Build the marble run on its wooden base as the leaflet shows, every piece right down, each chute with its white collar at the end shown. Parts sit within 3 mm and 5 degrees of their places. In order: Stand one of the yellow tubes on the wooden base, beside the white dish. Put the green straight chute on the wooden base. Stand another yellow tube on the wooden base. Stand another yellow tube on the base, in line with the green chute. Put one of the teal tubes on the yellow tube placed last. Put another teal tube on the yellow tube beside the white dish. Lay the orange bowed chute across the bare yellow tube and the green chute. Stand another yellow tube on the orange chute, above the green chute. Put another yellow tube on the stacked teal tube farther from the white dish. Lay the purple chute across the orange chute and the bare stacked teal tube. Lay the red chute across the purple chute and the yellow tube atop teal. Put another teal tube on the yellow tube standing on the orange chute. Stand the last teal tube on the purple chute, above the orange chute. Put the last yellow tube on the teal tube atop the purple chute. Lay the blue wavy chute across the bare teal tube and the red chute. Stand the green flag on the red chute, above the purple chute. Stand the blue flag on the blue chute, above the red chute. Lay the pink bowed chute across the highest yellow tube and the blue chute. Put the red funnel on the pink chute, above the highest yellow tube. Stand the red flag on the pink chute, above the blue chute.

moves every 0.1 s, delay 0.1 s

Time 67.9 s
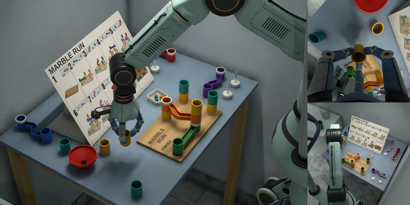C541 R479774533499600500510500599027t500478644i520510644m483511644e545655539

R529483540500499499500
R531486540501498499500
R534487538
R536488537500498500500i467484477m529480478
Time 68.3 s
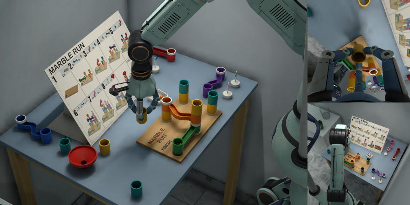C541 R491768548500600500508500600027t500478644i520510644m483511644e553647545

R538490534
R540490533501499499500
R542491529501498499500
R543492526
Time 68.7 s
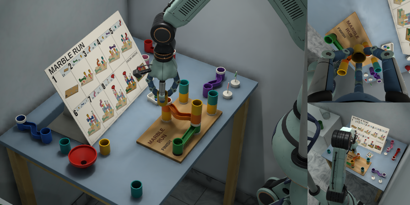C541 R507764563499600500506500600027t500478644i519510644m482511644e565638552

R546492525500499499500
R547493523500499499500
R547494520501499499500
R547495518501499499500
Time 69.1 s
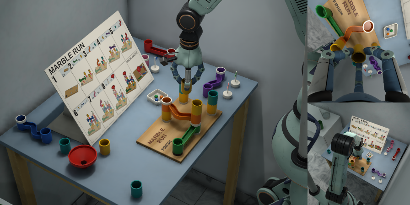C541 R528760574499600500504500600027t500478644i519510644m482511644e578630555

R544498516
R540502514
R527505509
R516507505
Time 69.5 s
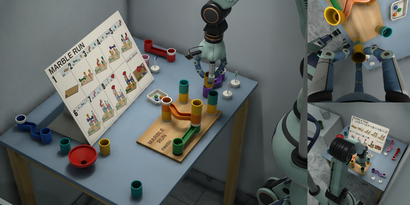C541 R546760581499600500503500600027t500478644i519510644m482511644e588626555

R507505503
hold
hold
hold
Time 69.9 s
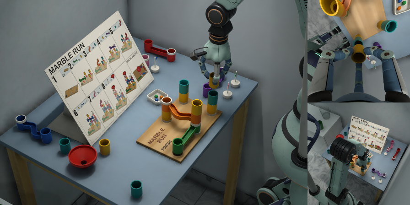C541 R549762582500600500503500600027t500478644i519510644m482511644e589626556

hold
R500508500499500501500
R501516500
R501517501499500501500
R501513501
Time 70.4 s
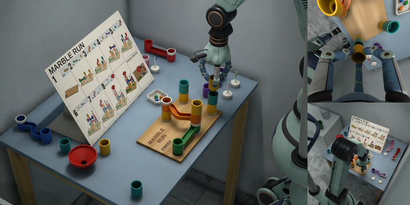C541 R549766582499600499503501600027t500478644i519510644m482511644e585628559

R501510500
R500507499
R500506499
R500505500t500524487m528480479
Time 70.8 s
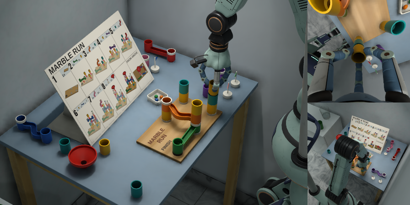C541 R549770582498600499503501600027t500478644i519510644m482511644e582630561

R500504500
R500503500
hold
hold
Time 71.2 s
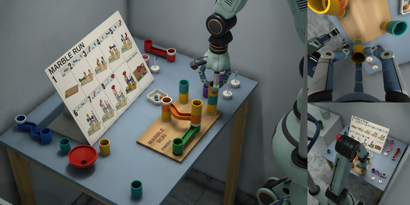C541 R549771582498600499503501600028t500477644i519510644m482511644e582630561

Rt500513494i482491490m516489491
R500501500t500501500i499500500m501500500
Rt500498500i502501500m498501500
Rt500496500i503502500m497502500
Ri503502500m497501500
R500499500i502501500
R500492500t500498501i503502501m496502501
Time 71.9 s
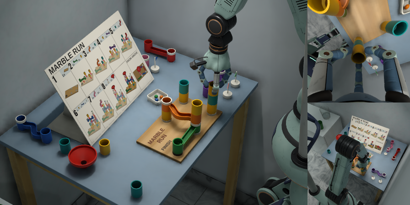C541 R549771582498600499503501600036t500473644i523513644m478513645e582630561

R501484500t500497501i503502501m496503501
R500477504500499500500t500496502i504503502m495503502
R500474509
R499481520500499500500t500497501
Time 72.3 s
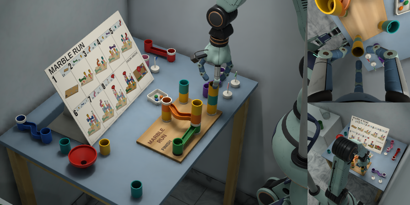C541 R549762584498600499502501600045t500469646i527515646m474515646e589626557

R498491531500498499500
R497505538500496499500
R497516541501495499500m499500500
R498527537502496499500
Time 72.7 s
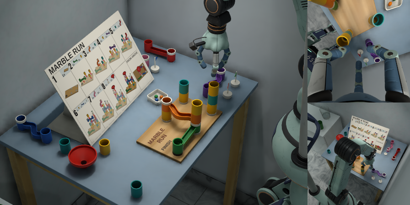C541 R548763599499600499497501600047t500468647i527516646m473516647e585630565

R498535530502496499500
R499537520501497500500
R499534510
R500526504
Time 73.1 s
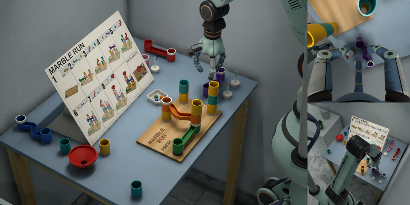C541 R547776608500600499493501600048t500468647i527516646m472516647e578637574

R500517501
R500508500
hold
hold
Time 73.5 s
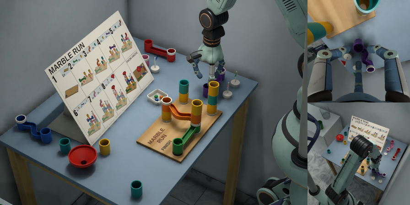C541 R547783609500600500493500600048t500468647i527516646m472516647e574642579

hold
hold
R500506500
R500512499
R499516500
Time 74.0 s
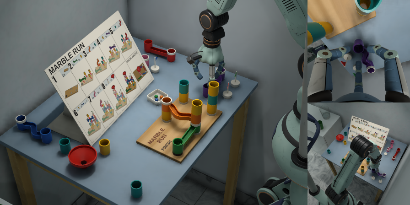C541 R547784609500600500493500600048t500468647i527516646m472516647e573643580

R499517500
R500516500
R500514500t500506500i495497500m505497500
R500509500t500504499i497498499m504498499
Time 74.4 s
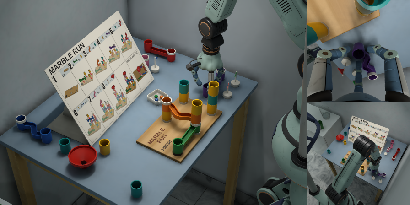C541 R547792609500600500493500600046t500469647i527515647m473515647e569649584

R500505500t500513496i484491494m516491494
Rt500505500i496498500m504498500
Rt500502501m502499501
Rt500504499i494497498m506497498
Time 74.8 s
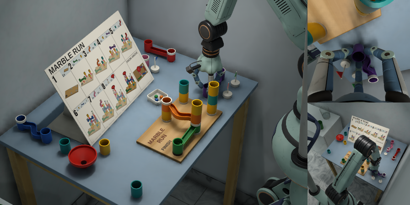C541 R547793609500600500493500600033t500475646i521512646m479512646e569650584

Rt500516492i478487487m522487487
Rt500527485i467481476m533481475
Rt500526485i468481476m533481475
R500498500i469482477
R500491500m532482476
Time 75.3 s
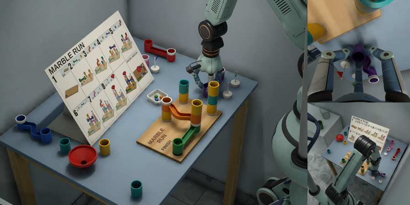C541 R547793609500600500493500600027t500478645i518510644m482511644e569650584

R499482499
R497469497
R494459494
R488456488
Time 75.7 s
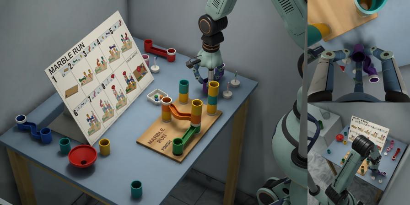C541 R546786608499600500493500600027t500478644i518511644m482511644e572644580

R481458482500501499500
R474463477500502499500
R469470472500502500500
R465478469499502500500
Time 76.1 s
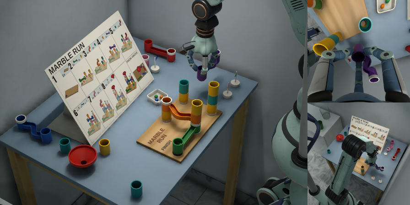C541 R539767601500600501495499600027t500478644i518511644m482511644e578634568

R462484467499502500500
R462489466
R462492465499501501500
R465496469499501501500
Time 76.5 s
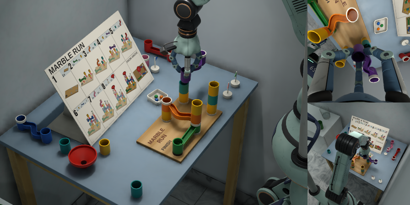C541 R523759586500600501497499600027t500478644i518511644m482511644e576633560

R470501473500501500500
R479507482i469483478m531481476
R488510490
R496506496
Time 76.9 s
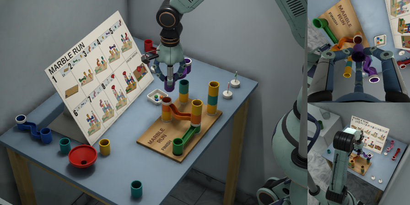C541 R510760574500600501499499600027t500478644i518511644m482511644e569635556

hold
hold
hold
hold
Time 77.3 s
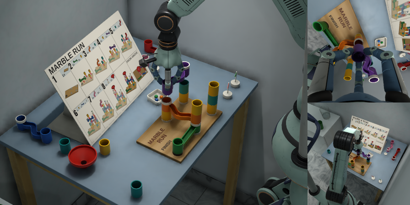C541 R509761573500600500498500600027t500478644i518511644m482511644e568636556

R500508500499501501500
R500515500500502501500
R500516500
R500513500
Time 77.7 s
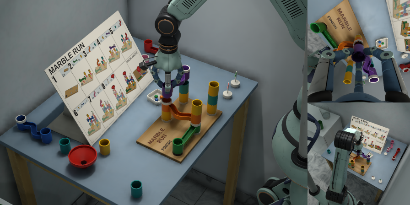C541 R509765573499600500500500600027t500478644i518511644m482511644e566638557

R500510500
R500507500
R500506500i469483479m532481475
R500505500
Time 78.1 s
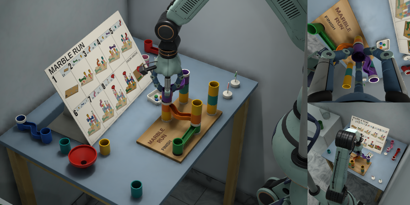C541 R509770573499600500500500600027t500478644i518511644m482511644e563640558

R500504500
R500503500
hold
hold
Rt500513494i483491492m518489490
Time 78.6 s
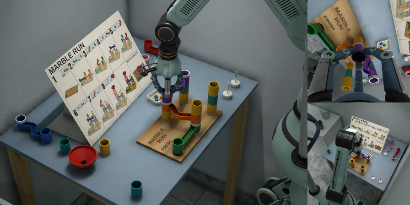C541 R509771573499600500500500600028t500478644i519511645m481511644e563641558

R501501500t500501500i499500500m501500500
Rt500498500i502501500m498501500
R500501500t500496500i503502500m497502500
Rt500496500i503502500m497502500
R500499500
R500491500i503502500m497502500
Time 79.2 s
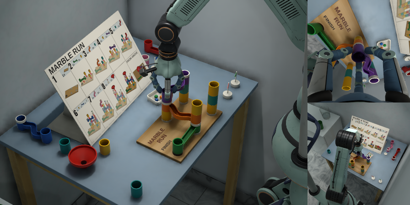C541 R509771573499600500500500600036t500473645i522513645m478513645e563641558

R500483502t500497501i504502501m496502501
R501479511500499500500t500496501i504502501m496502501
R502479523500497500500t500496501i504502501m496502501
R503485537500492499500t500497501m497501501
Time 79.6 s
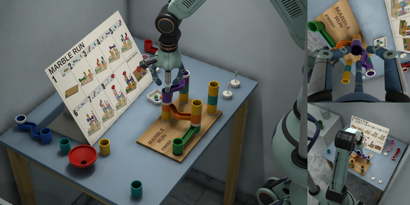C541 R509763577499600501499499600044t500470646i526515646m475515645e566638557

R503492547500487499500
R504498551500482499500
R504502551501478499500
R504505551501475499500
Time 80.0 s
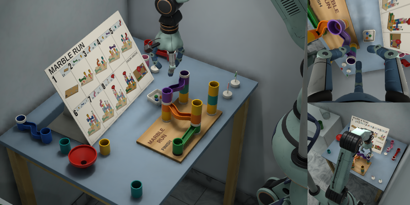C541 R511761600500600500472500596048t500468646i528516646m472516646e567640567

R504507551501472499500
R504508552502470499500
R504508551502470499500
R504509551502470499500
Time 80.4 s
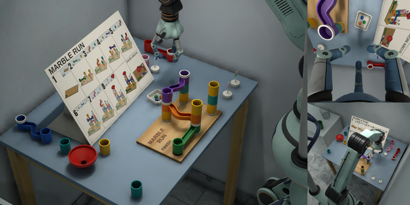C541 R512763620501600501438500579048t500468646i528516646m472516646e566646575

R504511551502471500500
R504512551502473500500
R504513549502476500500
R503516549502479500500
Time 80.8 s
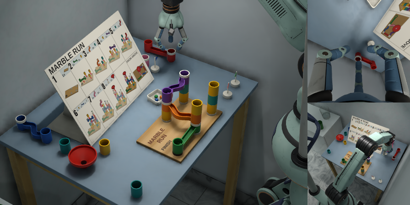C541 R514769645501600503410499543048t500468646i528516646m472516646e564659590

R503519548502483500500
R503521541502489500500
R502523533502493500500
R501521520
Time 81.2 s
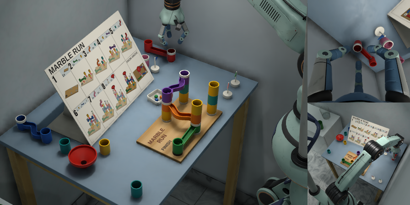C541 R515778663501600505403500524048t500468646i528516646m472516646e563675600

R500516508501499501500
R500508502
R500503500
hold
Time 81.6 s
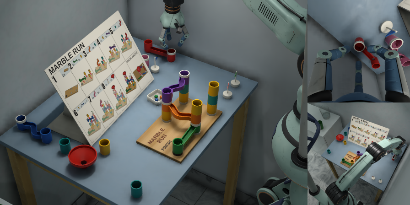C541 R515782666500600505403499523048t500468646i528516646m472516646e562678602

hold
hold
R500505500
R500511499
R499515499
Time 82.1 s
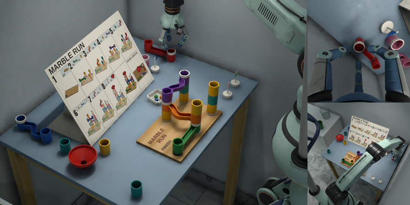C541 R515785666500600505403499523048t500468646i528516646m472516646e562680602

R499516499
R500515500
R500512500t500506500i496497500m504498500
R500508500t500504500i498498500m502499500
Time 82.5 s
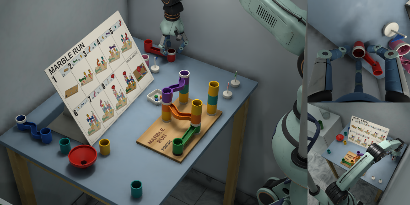C541 R515791665500600505403499523048t500468646i528516646m472516646e561683603

R500505500t500508498i489494497m511494497
Rt500504500i497498500m503498500
Rt500504501i497499501m503499501
Rt500502501i503502502m497502502
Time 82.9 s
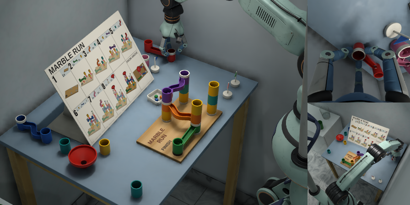C541 R515792665500600505403499523033t500475646i521512645m479512645e561684604

Rt500507497i490494496m510495496
Rt500520491i474485486m526485486
Rt500529484i464479474m536479474
R500498500t500528483i465480474m535480474
